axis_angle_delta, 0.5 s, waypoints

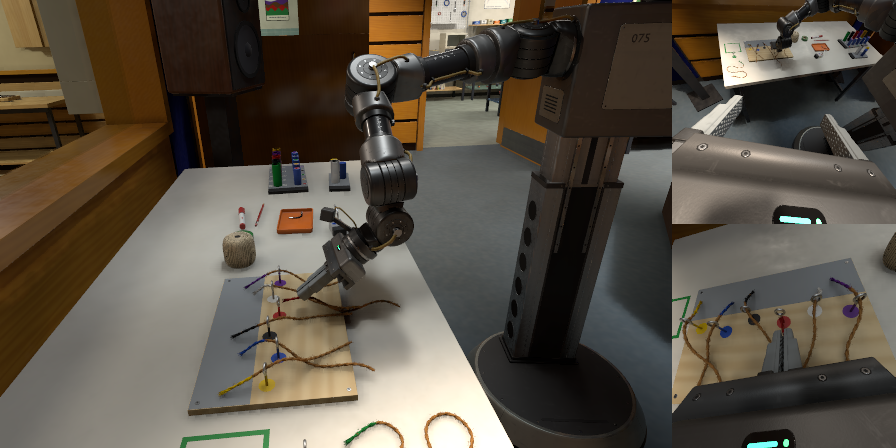R 431 -730 48, 18 -76 -63, -97 -23 0, 3. L 540 59 457, -21 -82 -53, -96 28 -7, 110. Camera 1092 -618 492, -91 -7 -42, -6 100 -2

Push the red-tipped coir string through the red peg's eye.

right position: 0.3 -1.4 0.0; gripper: 0.0
left position: 0.0 0.0 0.0
